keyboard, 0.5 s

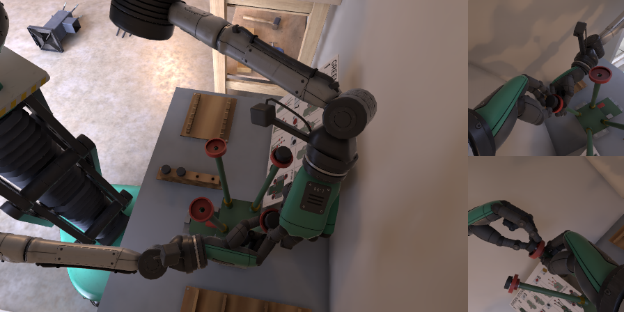R 79 537 176, 65 -5 76, 75 19 -63, 0, tips 17 49 121, 25 53 126, 5 44 120, -10 43 56, -22 42 51. L 87 486 153, -10 98 15, 23 -12 97, 13, tips 12 -34 123, 24 -69 127, 5 -54 121, -10 -43 57, -22 -41 52. Base. Camera 883, 2 87 49, 100 -2 0

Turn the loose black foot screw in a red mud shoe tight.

L> d6 r2 k1 l1 x13 thumb 1 -2 0 middle 0 1 0 little 0 0 -1
